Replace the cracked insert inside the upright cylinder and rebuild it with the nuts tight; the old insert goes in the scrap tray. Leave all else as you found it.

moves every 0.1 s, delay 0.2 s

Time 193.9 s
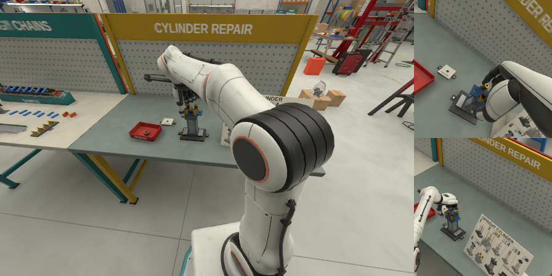C543 R474597408501600502510498599052t523520677i523624678m508562605r486557593l470555584e524533282

R534499499i499498500
R529500516i497491500
R512499531i499490500
R490500528i500499500
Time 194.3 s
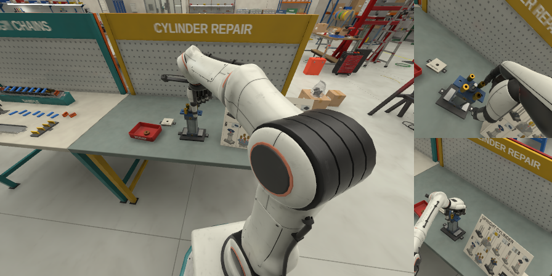C543 R489597408500600502511498599049t521518677i521616678m508562605r486557593l470555584e528532276

R474500512i500501500
R465499504i500502500
R461499504t513505501
R460498505t520513502
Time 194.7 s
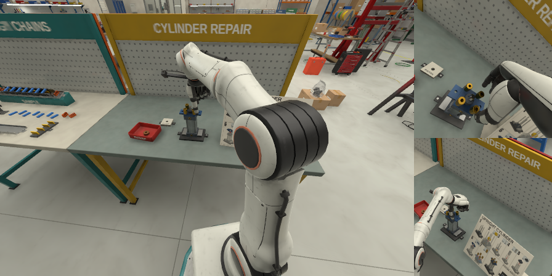C543 R484597417501600500511499599055t506512675i521613678m508562605r486557593l470555584e524534286

R466500500t507508500
R475499482t514509501
R489499468t513515500
R511498472t500502500
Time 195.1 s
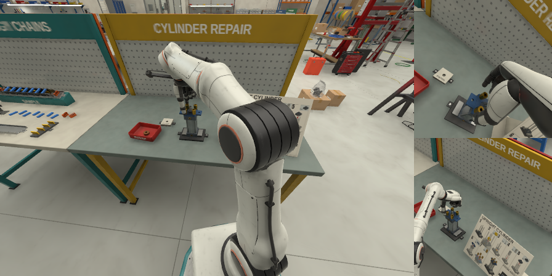C543 R469597417501600501511499599053t520514677i521614678m508562605r486557593l470555584e519537291

R528498487t497498500
R537500495t495497500
R543500494t497498500i497493499
R539498494i499491499
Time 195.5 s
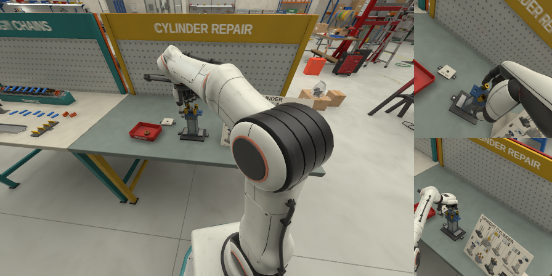C543 R476597408501600502510498599051t523519677i522622678m508562605r486557593l470555584e525533280

R534499498i499498500
R526499498i497492500
R510499497i498491500
Ri500499500
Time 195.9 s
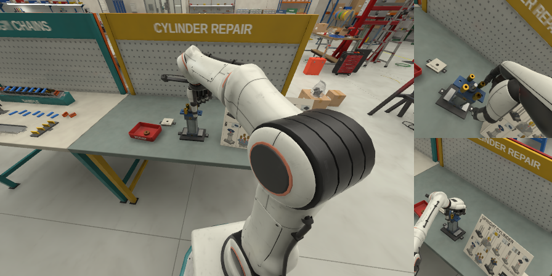C543 R489597407500600501511499599049t521518677i521616678m508562605r486557593l470555584e528532276

Ri500501500
R501499500
hold
R502499509
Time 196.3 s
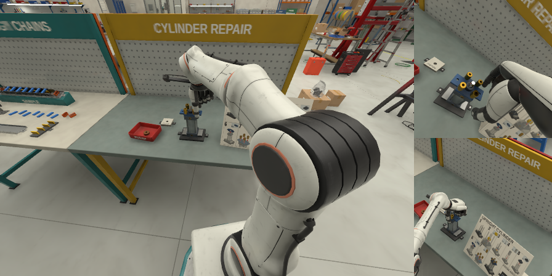C543 R489597407501600501511499599048t521518677i521614678m508562605r486557593l470555584e528532276

R504499526
R497500531
R481500518
R469499506
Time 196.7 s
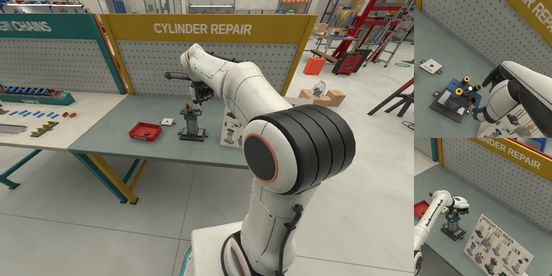C543 R490597414501600501512499599048t521518677i521614678m508562605r486557593l470555584e527533280

R464498502t509504501
R461498504t519509502
R462499505t516516501
R471500492t509507500
